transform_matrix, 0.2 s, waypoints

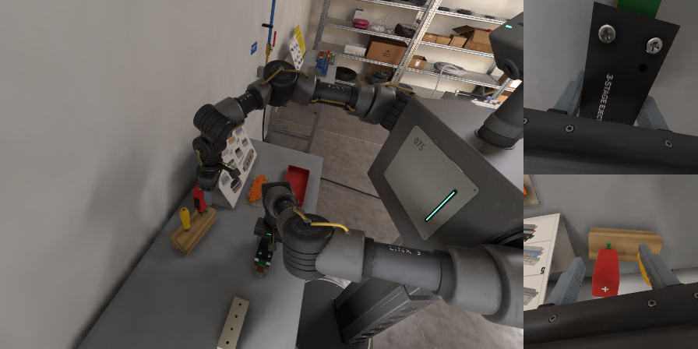R 633 -188 243, 0 0 -100, 21 98 0, 70. L 425 -90 73, 0 0 -100, 95 -32 0, 56. Base. Camera 558 360 862, -11 -72 -68, -99 5 11
right matrix: -0.977 0.213 -0.002 0.633 0.213 0.977 0.000 -0.188 0.002 -0.001 -1.000 0.243; gripper: 0.070
left matrix: 0.324 0.946 -0.001 0.425 0.946 -0.324 -0.003 -0.090 -0.003 0.000 -1.000 0.073; gripper: 0.056
base: 0.000 0.000 0.000

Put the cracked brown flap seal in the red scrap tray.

right matrix: -0.991 0.133 -0.003 0.618 0.133 0.991 0.000 -0.182 0.003 -0.001 -1.000 0.243
left matrix: 0.323 0.946 -0.001 0.425 0.946 -0.323 -0.003 -0.090 -0.003 0.000 -1.000 0.123; gripper: 0.046
base: -0.001 0.000 0.000
